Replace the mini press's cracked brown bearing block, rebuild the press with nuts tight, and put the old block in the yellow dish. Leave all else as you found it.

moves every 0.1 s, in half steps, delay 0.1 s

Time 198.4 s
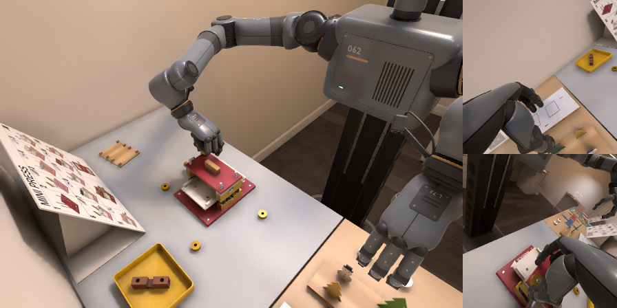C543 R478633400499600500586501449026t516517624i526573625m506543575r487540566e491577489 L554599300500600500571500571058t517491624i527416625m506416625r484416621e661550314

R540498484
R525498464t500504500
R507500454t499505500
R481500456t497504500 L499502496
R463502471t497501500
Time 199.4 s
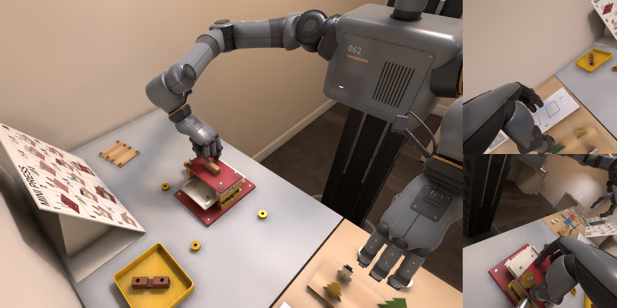C543 R475632397499600500586500449023t514519624i526573625m506543575r487540566e490579485 L554599300500600500571500571058t517491624i527416625m506416625r484416621e661550314

R486500514t504500500
Rt501500500
R496500499
Rt499501500
hold
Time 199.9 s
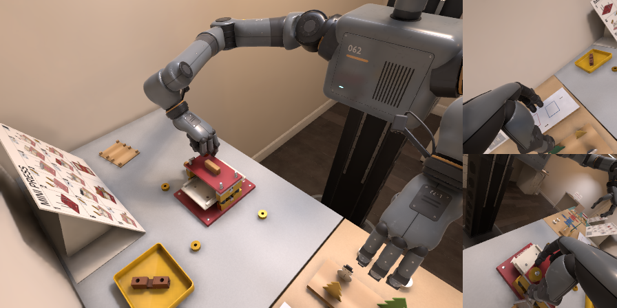C543 R473632399500600500586500449023t517519624i526573625m506543575r487540566e490579486 L554599300500600500571500571058t517491624i527416625m506416625r484416621e661550314

Rt500503500i500496500 L502500502
Rt500505500i499493500
R500500498
Rt500504500i499493499
Rt500504500i499493499
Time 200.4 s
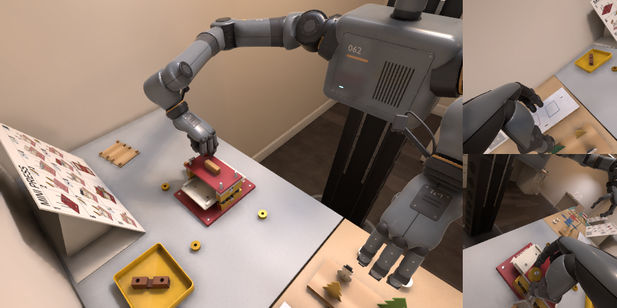C543 R473632398500600500586500449014t517524624i525566625m506543575r487540566e490579486 L555599300500600500571500571058t517491624i527416625m506416625r484416621e661550314

Rt500504500i500496500
R500500502t500504500i500499500 L498498500
Rt500501500
Rt501510497i499487495m500500499r500500499
Rt502522493i498475490m500500497r500500497
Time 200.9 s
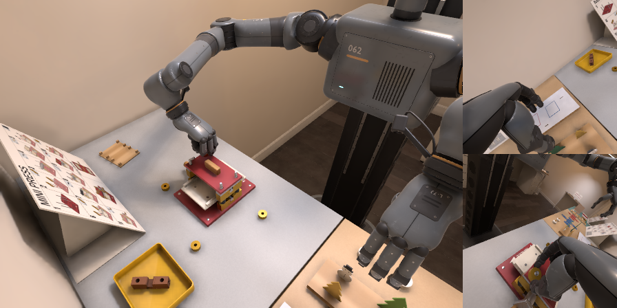C543 R473632398500600500586500449009t517528623i525564625m506543574r487540566e490579486 L554599300500600500571500571058t517491624i527416625m506416625r484416621e661550314

Rt503530488i497467484
Ri497469485m500500497r500500497
R498500500500504500500t506529488m500500497r500500497
R496500501500524500500m500500497r500500497
R496500501500544500500m500500497r500500497
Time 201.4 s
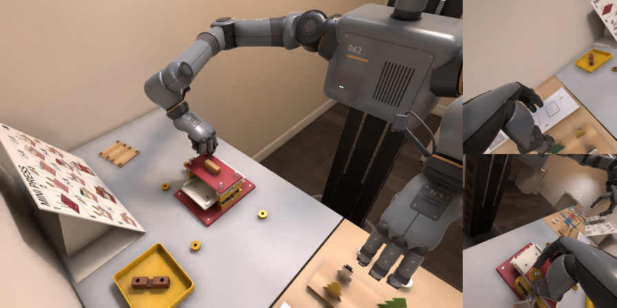C543 R473633399500600500582500443006t514530623i525562625m506544569r487540561e491578487 L554599300500600500571500571058t517491624i527416625m506416625r484416621e661550314

R496498501498554500500e519464546
R496498501498558502500t509528489m500500497r500501497
R494498501498558502500
R494498501498558500500t510528489m500500497 L500502500
R494498501498558500500m500501498r500501499
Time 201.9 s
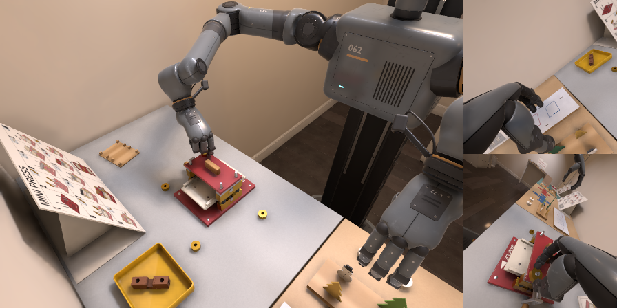C543 R473633399500600500543500410006t512530622i525562625m506544565r487541558e496568498 L555599300500600500571500571058t517491624i527416625m506416625r484416621e661549314

R494498501498554500500
R496498501498534500500
hold
Rt512528489m500500499r500501499
R496496501500502502500
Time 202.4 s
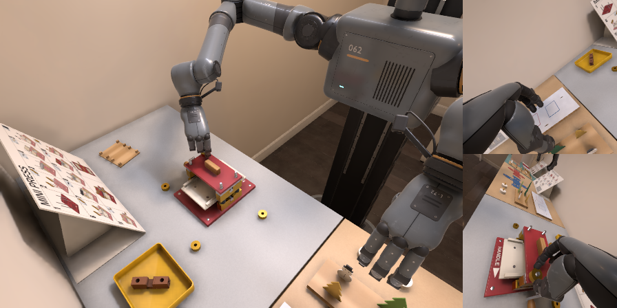C543 R473633399500600500520500402007t512530622i525562624m506545564r486542557e499562501 L555599300500600500571500571058t517491624i527416625m506416625r484416621e661549314

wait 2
Rt510522493i498476490
R494494501t503508498i499492497
Rt500499500i500501500
R496492501t500499500i500501500
R496474499t500498500i500501500
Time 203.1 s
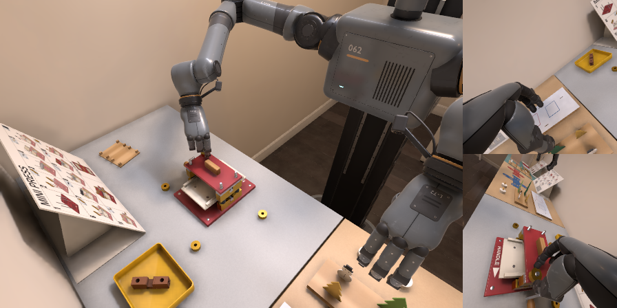C543 R473632399500600500519500402010t512529623i525565625m506545563r486543556e499561501 L555599300500600500571500571058t517491624i527416625m506416625r484416621e661549314

R498458498t500498500i500500499
R500456486500502500500t501494500i501504500m500500502r500499502
R499464466t503489500i501511500m500500506r500499505
R496484432500502500500t503489501i501511501m500498507r500499505e466556461 L502500500
R494504406500504500500t503492501i501507500m500499507r500499505
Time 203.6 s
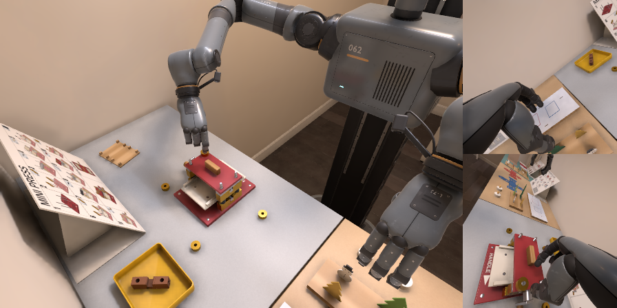C543 R472623392499600500518500402024t515519623i526574625m506544568r487542560e496564498 L555599300500600500571500571058t517491624i527416625m506416625r484416621e661549314

R494520394500504500500i500503500m500500506r500499505
R496532391500504500500r500499505
R496538395500504500500t501500500
R497542397500506502500
R495548400498506502500m500500501
